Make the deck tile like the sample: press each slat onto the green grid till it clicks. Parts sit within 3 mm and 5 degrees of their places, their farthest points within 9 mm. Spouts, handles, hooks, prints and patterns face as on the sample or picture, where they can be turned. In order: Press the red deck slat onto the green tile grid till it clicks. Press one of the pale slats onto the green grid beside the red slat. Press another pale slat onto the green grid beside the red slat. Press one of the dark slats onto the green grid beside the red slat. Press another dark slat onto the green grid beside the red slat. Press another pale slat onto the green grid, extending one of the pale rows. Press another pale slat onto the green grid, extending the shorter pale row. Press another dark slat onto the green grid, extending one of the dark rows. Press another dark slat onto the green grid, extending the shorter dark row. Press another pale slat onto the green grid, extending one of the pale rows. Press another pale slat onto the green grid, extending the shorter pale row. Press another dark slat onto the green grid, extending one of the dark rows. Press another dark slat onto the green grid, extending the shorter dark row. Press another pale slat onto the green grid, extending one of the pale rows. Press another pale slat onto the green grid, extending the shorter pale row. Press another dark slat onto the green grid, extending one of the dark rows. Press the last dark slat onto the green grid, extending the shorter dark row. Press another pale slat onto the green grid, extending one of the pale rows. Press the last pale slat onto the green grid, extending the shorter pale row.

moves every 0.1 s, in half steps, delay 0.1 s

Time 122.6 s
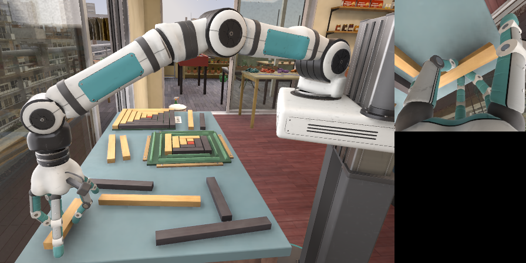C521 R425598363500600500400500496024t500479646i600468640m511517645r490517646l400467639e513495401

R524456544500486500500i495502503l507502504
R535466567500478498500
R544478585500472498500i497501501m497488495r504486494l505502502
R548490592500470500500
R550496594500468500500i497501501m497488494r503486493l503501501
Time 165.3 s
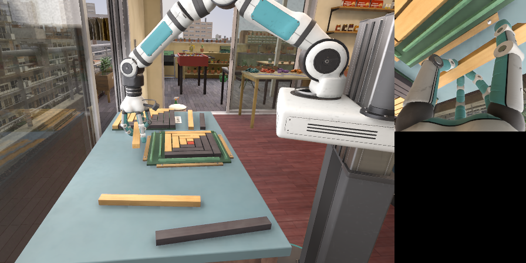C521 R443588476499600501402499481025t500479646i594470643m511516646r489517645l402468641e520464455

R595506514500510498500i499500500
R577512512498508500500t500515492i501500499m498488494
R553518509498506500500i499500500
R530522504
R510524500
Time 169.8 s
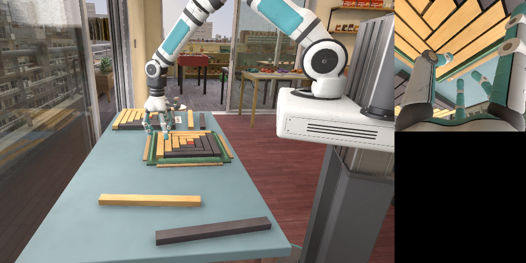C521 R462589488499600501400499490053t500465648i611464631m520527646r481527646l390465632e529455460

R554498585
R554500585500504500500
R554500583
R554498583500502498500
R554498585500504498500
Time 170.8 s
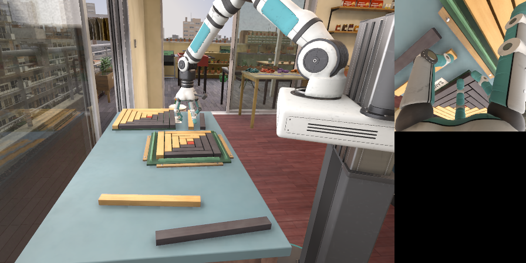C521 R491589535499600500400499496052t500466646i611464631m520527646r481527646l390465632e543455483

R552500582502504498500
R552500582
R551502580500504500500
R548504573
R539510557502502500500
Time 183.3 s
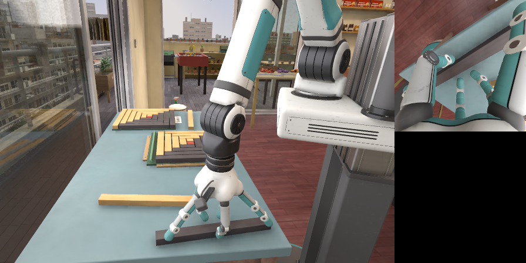C521 R512600362501600500480500598044t500470647i612464630m518524647r482525647l387463629e548446395

R502508500t500509499m496495499r504495499
Rm496495499r504495499
R502498502
Rt500508496i497501503m495492496r505493496l504501503
Rt500514492i495502505m492488493r507489493l506502505
Rt500516491i494502505m492487492r507488493l506502505
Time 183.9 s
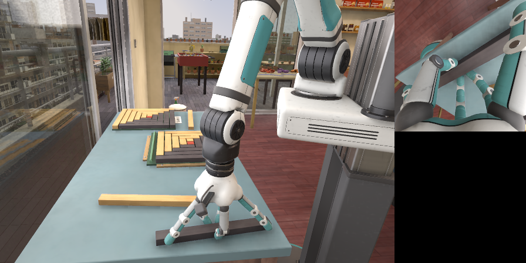C521 R512602362500600500480500598027t500478647i612464630m512517647r488518647l388464630e547448394

R502496500t500516491i494502505l506502505
R502492500i494502505m494487493l506502505
R502478502i494502504m495487493r505488494l506502504
R502464502i494502504r504488494l506502504
R500454508500504500500i495501504l506502504
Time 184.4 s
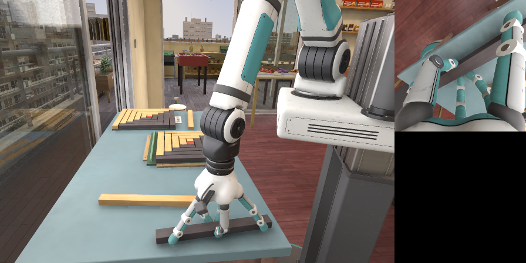C521 R512599362500600500480500598024t500479646i601467639m510516646r490517646l399467638e549445395

R500452520500508500500i493502504m496487493l507502504
R499458545500516500500i495501503l507502504
R500466569500526500500i497501501l507502504
R498480587500534500500i497501501r503488495l505502503
R498492596500536500500
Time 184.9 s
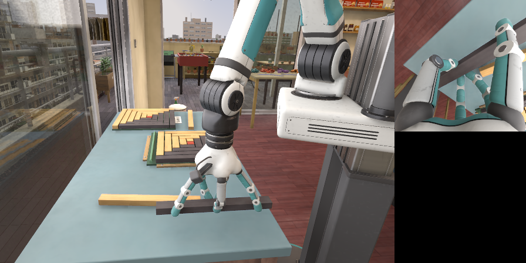C521 R512589371500600500492500600024t500479646i595469643m510516646r490516646l407470643e553438404

R502498598502536498500i496501502m497487494l502501501
R504498597502538500500
R506498597500538500500
R506498597500538500500
R508498598502538500500i499501500m497486493r502487494
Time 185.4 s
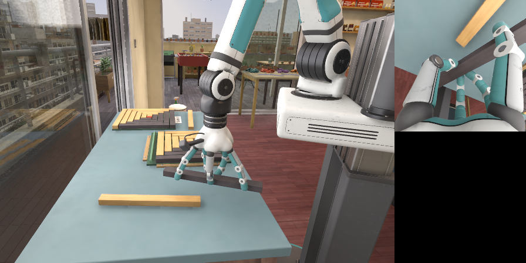C521 R512588397501600499528500596024t500479646i590471645m511516646r489516646l411471645e553434417

R510498598502538500500
R512498597502538500500
R514498597502536500500
R516500597502536500500m498486494
R516500597502538500500
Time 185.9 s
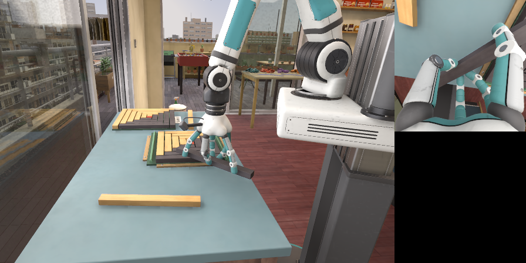C521 R514588424501600499560500580024t500478646i589471645m511516646r489516646l411471645e554432430

R517498595502538500500
R519498596502538500500
R523498597502538500500
R523498597500538500500
R523498595500538500500
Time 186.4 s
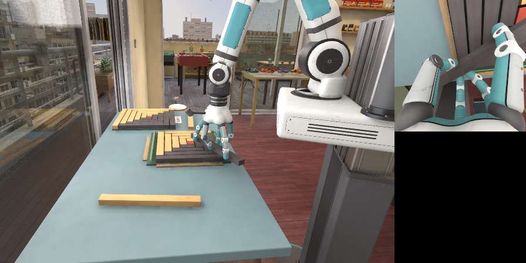C521 R519588450500600499585500553024t500478646i589471645m511516646r489516646l411471645e556431443

R525500595502536498500t500517491m499486494r501487494
R525502593502536498500
R524506589502534500500
R520512572502528500500
R516520548502520498500
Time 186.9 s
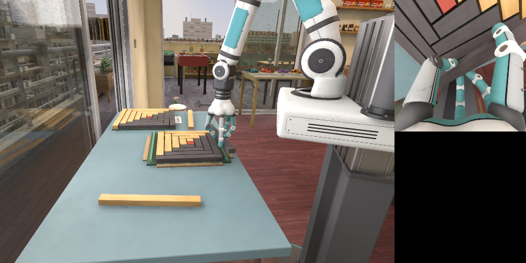C521 R525589476500600499598500521024t500478646i589471645m511515646r489516646l411471645e559432456

R509524526502510498500
R502522509
R502518500m499486494r500487495
R502512500
R500504500
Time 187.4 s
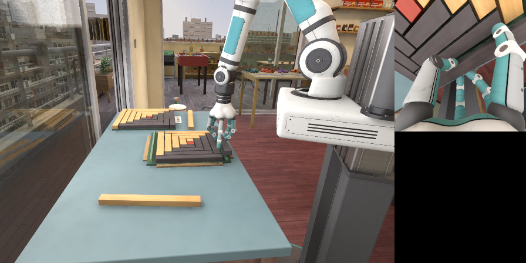C521 R527595482501600499599499511024t500478646i589471645m511515646r489515646l411471645e555436463

hold
hold
hold
R500500498
R499504494
R499504496500502502500
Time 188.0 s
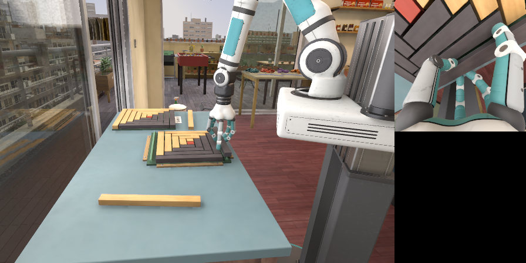C521 R527596482501600500599499512024t500478646i589471645m511515646r489515646l411471645e553437463

R500502498t500518490m500486494r499487495
R500500500500500500500
hold
hold
R502500500t500514493m500489496r500490496
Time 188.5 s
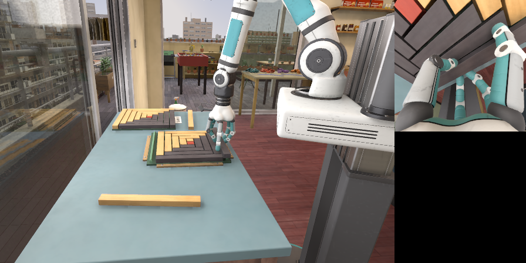C521 R527596482500600499599500511024t500478646i589471645m511515646r488515646l411471645e553437463

R502502500t500505498m500496499r500497499
Rt500499500m501500500r499500500
Rr499500500
Rt500498500m501500499
R502500500r499500499
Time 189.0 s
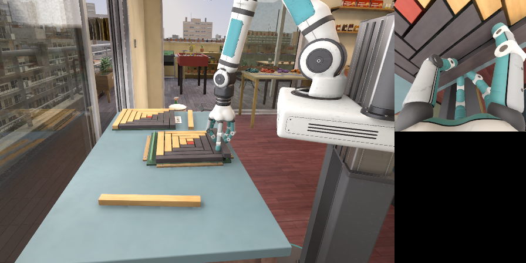C521 R527596482500600499599500511027t500478646i589471645m512518647r488518647l411471645e553437464

R504496501t500496500i502499499m502502499r497502499l498500499
R510490500t500491501i509497496m506506500r494506500l491497495
R526490503t500488500i513496493m507509500r493509500l485495491
R538494506t500492500i513496492l484495490
R533500507t500497500i512496491l487495490
